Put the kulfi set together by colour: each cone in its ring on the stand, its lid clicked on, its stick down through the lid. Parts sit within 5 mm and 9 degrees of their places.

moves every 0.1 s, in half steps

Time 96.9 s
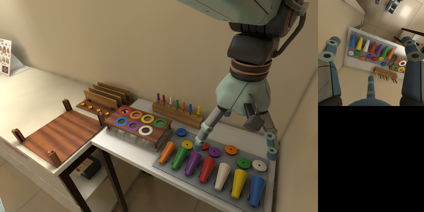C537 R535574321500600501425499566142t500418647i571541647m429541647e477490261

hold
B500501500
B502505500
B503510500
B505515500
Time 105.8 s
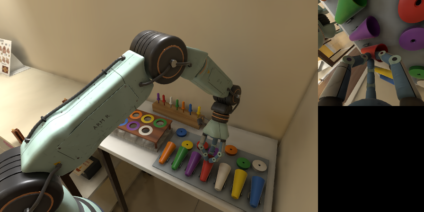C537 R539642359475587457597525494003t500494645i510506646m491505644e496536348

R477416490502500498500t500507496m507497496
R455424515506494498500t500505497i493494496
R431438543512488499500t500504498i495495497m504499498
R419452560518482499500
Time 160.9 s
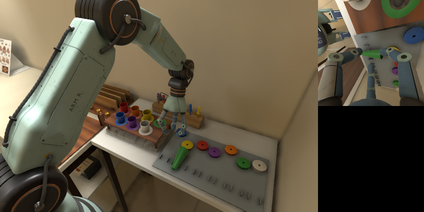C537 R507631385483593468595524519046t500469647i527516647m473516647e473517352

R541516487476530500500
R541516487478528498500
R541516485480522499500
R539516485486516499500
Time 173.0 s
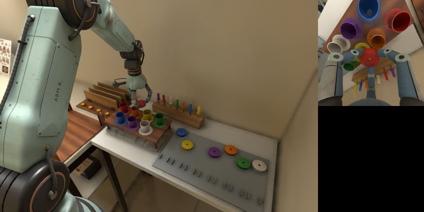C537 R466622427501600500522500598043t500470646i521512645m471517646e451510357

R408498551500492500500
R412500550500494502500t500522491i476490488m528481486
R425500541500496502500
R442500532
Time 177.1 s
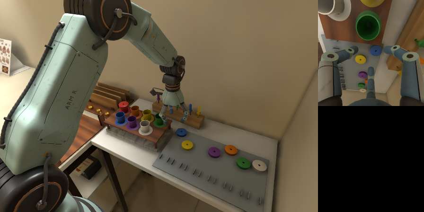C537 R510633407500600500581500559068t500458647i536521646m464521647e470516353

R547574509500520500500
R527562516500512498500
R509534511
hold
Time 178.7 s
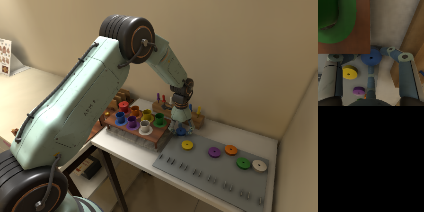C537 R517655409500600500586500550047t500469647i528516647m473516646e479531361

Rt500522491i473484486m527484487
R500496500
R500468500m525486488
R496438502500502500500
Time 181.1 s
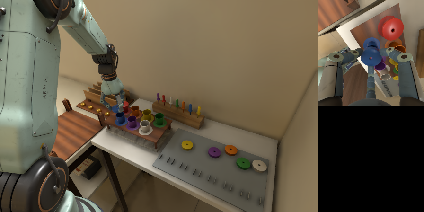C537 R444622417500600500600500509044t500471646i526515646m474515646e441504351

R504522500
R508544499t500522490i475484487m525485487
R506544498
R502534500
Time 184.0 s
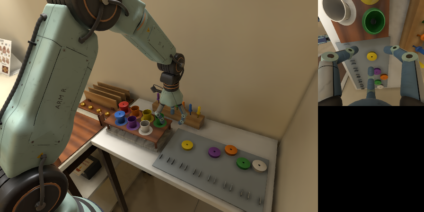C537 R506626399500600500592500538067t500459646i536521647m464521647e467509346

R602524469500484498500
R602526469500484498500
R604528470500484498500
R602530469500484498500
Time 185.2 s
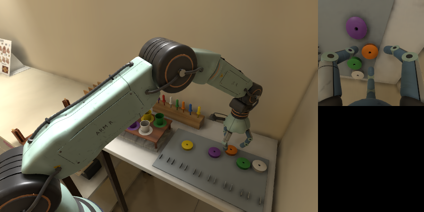C537 R567646380499600500576501565067t500459646i536521647m464521647e502541344

hold
hold
R498522500t500505500i496497500m505497500
R498540500
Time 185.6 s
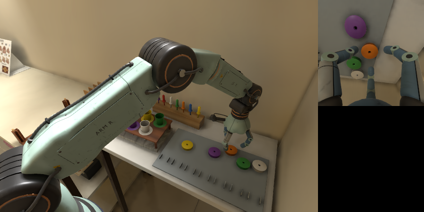C537 R567648380500600500576500565065t500460646i535521647m465520647e502542344

R500542500t500505500i496497500
R500532500t500505500i495497500m505497500
R498518500t500505500i495497500m505497500
Rt500505500i495497500
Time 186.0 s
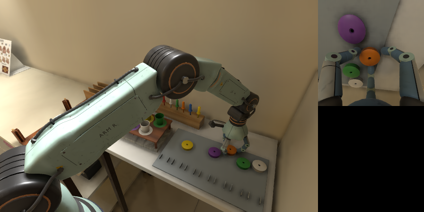C537 R567655380500600500576500565053t500466646i530517647m470517647e503546345

Rt500505500i495497500m505497500
Rt500500501i495497500m501500500
Rt500503499i495497498m505497498
Rt500512496i485492494m516491494
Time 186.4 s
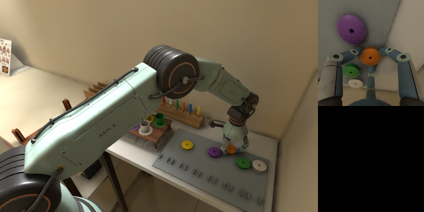C537 R567655380500600500576500565047t500468647i526515647m473516647e503546345

R500496500t500521492i477487488m525485488
R492470505t500523490i474485486m528484485
R477444510m527484486
R450434522500496500500
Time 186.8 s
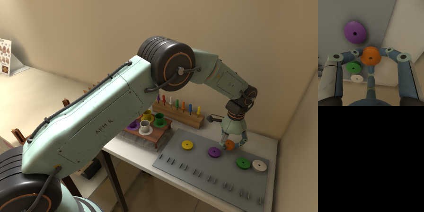C537 R564647382500600500576499565043t500471646i525515646m474515646e501541345

R425440535500494500500t500521491
R411448544498494500500
R407456543498492502500
R405462543500492502500
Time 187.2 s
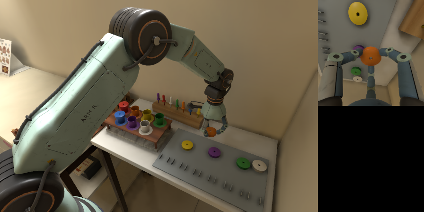C537 R544636391501600500572500569043t500471646i525515646m474515646e488526347

R406466545500492502500
R404468545500492502500
R402470545500492502500
R402472545500494500500
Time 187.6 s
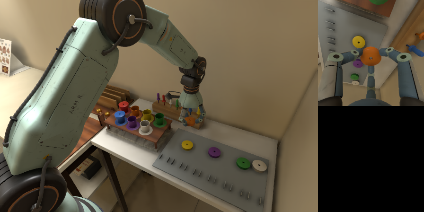C537 R525630399500600500569500573043t500471646i525515646m474515646e476517349

R402476545500494500500
R402478547500492502500
R402478547500492502500
R400482547500492502500
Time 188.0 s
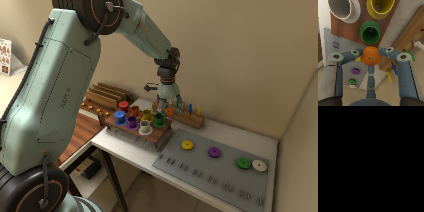C537 R501624411501600500564500577043t500471646i525515646m474515646e465511351

R400484545500492502500
R402486545500492502500
R402488545502492502500
R400492547502492500500
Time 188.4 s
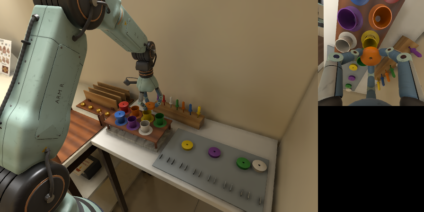C537 R479621421500600500559500581043t500471646i525515646m474515646e456509354

R402496545500494500500
R417502538
R438504532502498502500
R467502516
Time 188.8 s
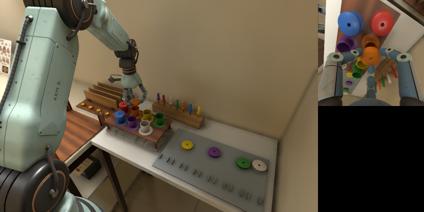C537 R462622429500600500557500582043t500471646i525515646m474515646e448510358

Rm526483485
R500500500
hold
R500504500
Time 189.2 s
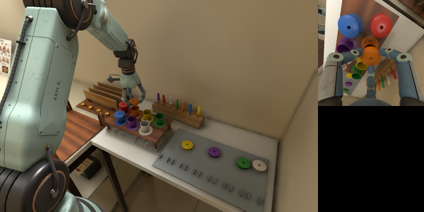C537 R462622429500600500557500582043t500470646i525515646m474515646e448510358

R498522498t500522491i473484486m527483485
R498542498
R500542498
R500534500
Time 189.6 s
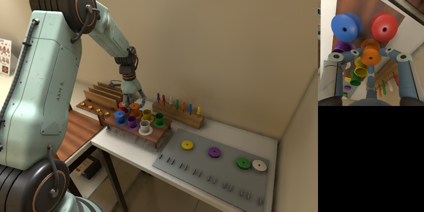C537 R462629428500600500557500582043t500471646i525515646m474515646e449513361

R500526500
R500524500
hold
R500514500
hold
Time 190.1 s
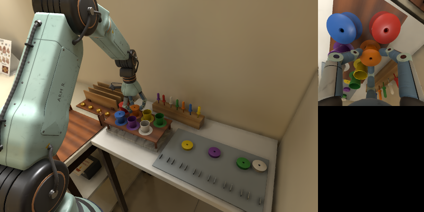C537 R462631428500600501557499582043t500470646i525514646m475515646e449514363

hold
R498508500t500511496i485492494m515491494
R498502500t500499500i499500500m501500500
R500500500t500498500i502501500m499501500
R500494500t500496500i504502500m497502500
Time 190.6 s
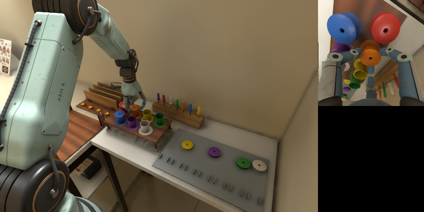C537 R462631428500600500557500582047t500468646i526515646m473516646e449514362

R504476496t500490500i510505500m492505500
R515458491t500490500i510506500m490505500
R544456475t500494500i507504500m493504500
R575468455
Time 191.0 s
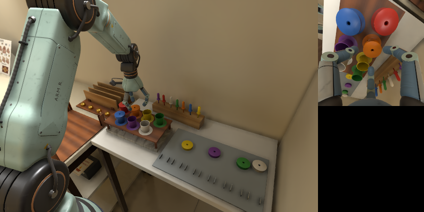C537 R466624426500600501557500582066t500459646i536520646m464520646e450510358

R592482447
R596494447
R594506447
R594512445
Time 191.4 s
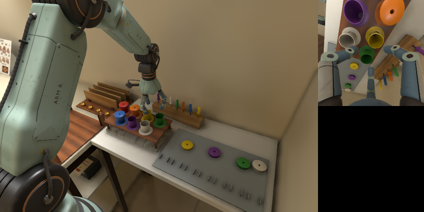C537 R487622414500600501557500582068t500459646i536521646m464521646e458508351

R594516445
R594518445
R594522447
R592526447
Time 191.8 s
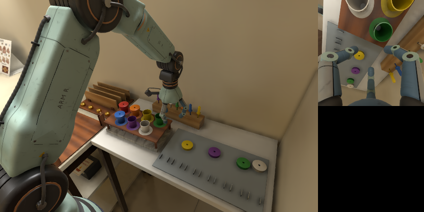C537 R508626402500600501557500582068t500459646i536521646m464521646e467510348

R592530447
R592532447
R592536449
R588540448
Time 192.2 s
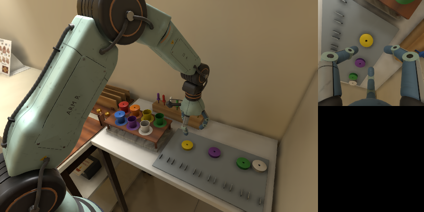C537 R528633390500600501557500582068t500459646i536521646m464521646e478516346

R586546448
R582548452
R569546461
R550536472
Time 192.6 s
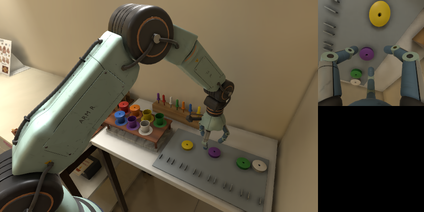C537 R544642381500600501557500582068t500459646i536521646m464521646e490525344

R527520484
R508506495
hold
R498500502498500500500
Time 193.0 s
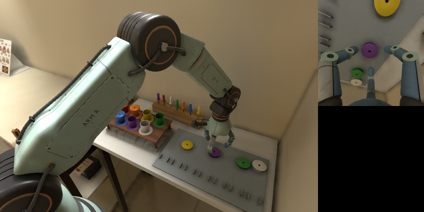C537 R549646378500600501557499582068t500459646i536521646m464521646e493528343

hold
R500500500
R500504500t500504500i496498500m504498500
R500522498
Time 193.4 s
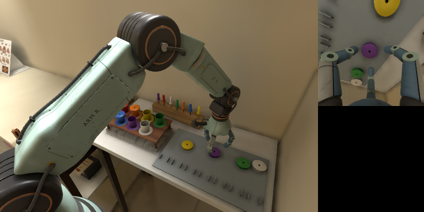C537 R549646378500600500557500582066t500459646i536521646m464521646e493528344

R498540498t500504500i496498500
R498542498t500504500i496498500m504498500
R500534500t500504500i496498500m504498500
R500518500t500504500i496498500m504498500
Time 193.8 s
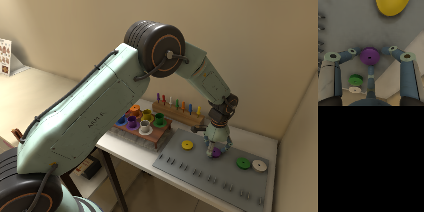C537 R549655378500600500557500582056t500465646i531518646m469518646e495533345

Rt500504500i496498500m504498500
Rt500504500i496498500m503498500
Rt500499500i496498500m499500500
Ri496498500
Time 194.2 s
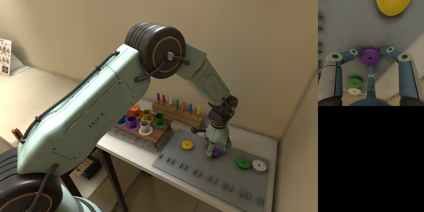C537 R549655378500600500557500582049t500468647i527516646m471518646e495533345

Ri496498500
Ri496497500
Ri496497500
Ri496497500
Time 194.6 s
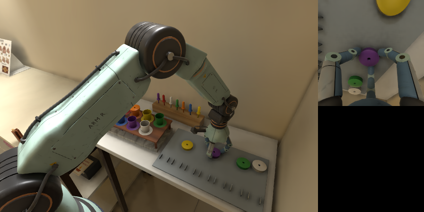C537 R549655378500600500557500582048t500465646i523513647m469518646e495533345

Rt500504499i495497498m505497499
Rt500513496i486492493m516491495
Rt500521493i478487487m526485489
Rt500522492i477486486m526484488
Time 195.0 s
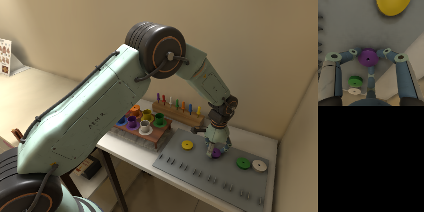C537 R549655378500600500557500582043t500467646i520512645m472517646e495533345

R498496500
R492472503m524483488
R481448507
R457436515i479487488
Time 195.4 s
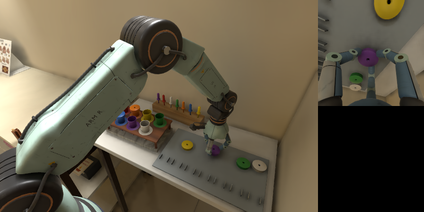C537 R547649378500600500557500582042t500467646i519511645m473517646e493529344

R432440523
R420448530
R413456532
R409460532m523482488
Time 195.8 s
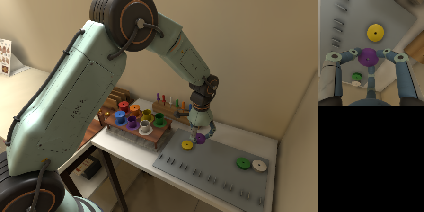C537 R533639383501600500557500582042t500467646i519511645m473517646e480516344

R410466530
R409468532
R407470533
R407474533
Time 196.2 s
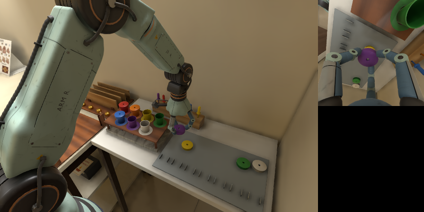C537 R510630391501600500557500582042t500467646i519511645m472517646e468508344

R407476533
R405478533
R405478533
R405480533
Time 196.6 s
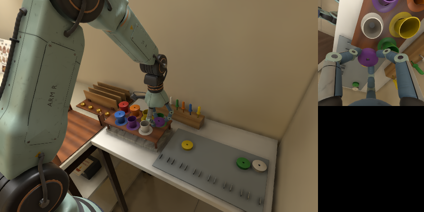C537 R489625398501600500557500582042t500467646i519511645m472517646e458503344

R405484533t500522491i480487488m523481487
R403486533
R407490531
R424494527t500522492i481486489
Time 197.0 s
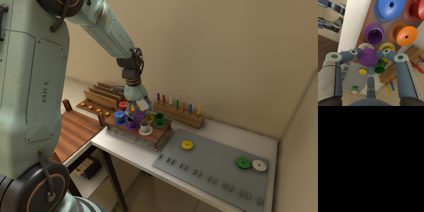C537 R468622405501600499557500582042t500467646i519511645m472516646e449501345

R442496522
R467498512
R492500503
hold
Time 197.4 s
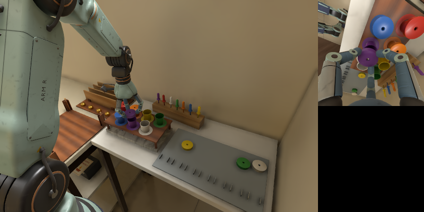C537 R460622408500600499557500582042t500467646i519511645m472516646e446501346

hold
R500500500
hold
R498512504498500500500t500523491m524481487
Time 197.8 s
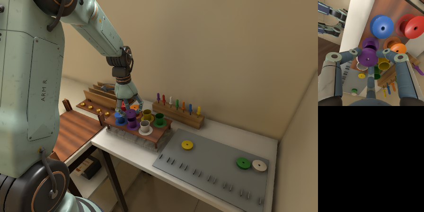C537 R460622408500600500557500582042t500467646i519511645m472516646e447501346

R497534512494500498500
R497544512492500497500
R500538506
R500528500i481486489m524480486
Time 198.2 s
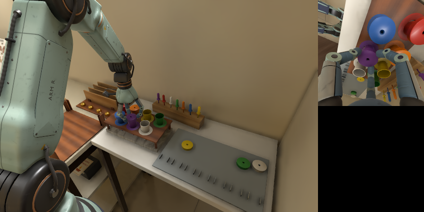C537 R460629410501600495557503582042t500467646i519511645m472516646e447506353

R500526498
R500520500
hold
Rm523481488
Ri476488486m526486488
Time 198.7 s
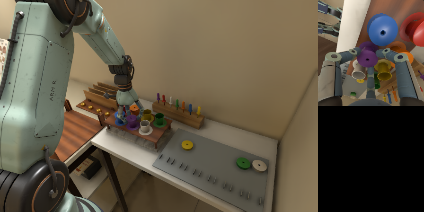C537 R460632410501600496557503582042t500466646i519510645m472515645e448507354

hold
R498510498t500512496i488493494m514492495
R500502500t500499500i500499500m500498500
R500498500t500497500i502500500m498499500
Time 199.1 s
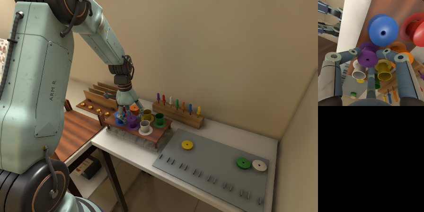C537 R460632410501600495557503582044t500466646i519511645m472517645e448507354

R500496500t500496500i504501500m497501500
R500486498t500492500i513507500m493504500
R504466498t500491500i516510501m491505501
R523452492t500496500i512508501m495503501
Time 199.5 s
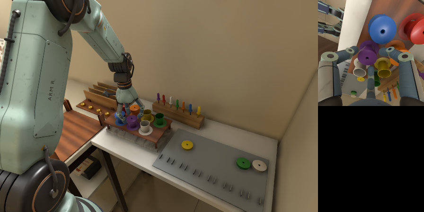C537 R460628410501600496557503582061t500458646i530516645m466519645e447505352

R555450482t500501500
R580460472502500500500
R595480467i501501501
R597498465
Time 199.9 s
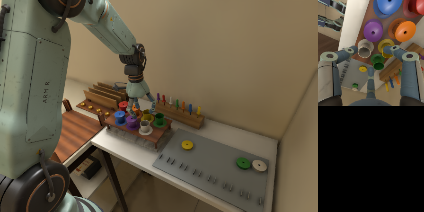C537 R476619404501600497557502582067t500458646i536520646m464521646e452502344

R599512465500500500500
R597524467502500500500
R595534467
R591544466502500498500
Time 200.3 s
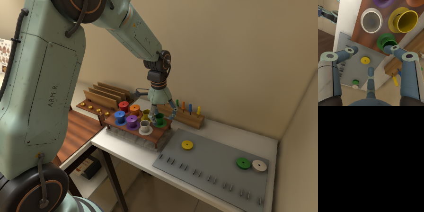C537 R497624397500600498557502582068t500458646i536521647m464521646e461505344

R584552470
R580560472502500500500
R574568473
R562568478
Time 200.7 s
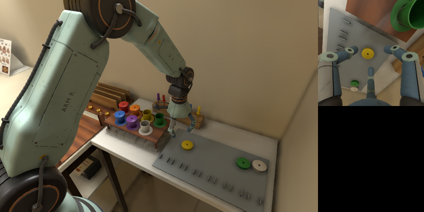C537 R515637391499600499557501582068t500458646i536521647m464521646e473513347

R545560483
R527540490
R510516495
hold
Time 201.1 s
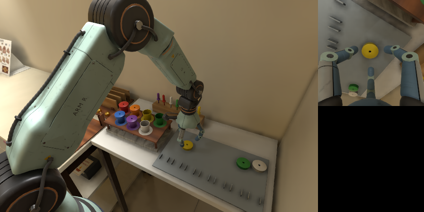C537 R522646388500600499557501582068t500458646i536521647m464521646e480519349

R498500500
hold
R500512500t500504501i495497500m504498501
R498532500
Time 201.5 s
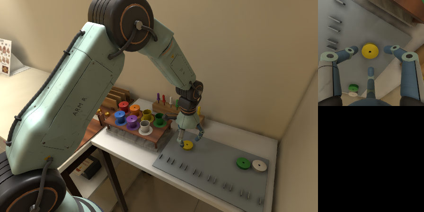C537 R522647388500600500557500582066t500459646i535520647m464520646e480520349

R498540500t500504500m504498500
R500538502t500505500i495497500m505497500
R500526500t500506500i495497500m505497500
R500512500i495497500
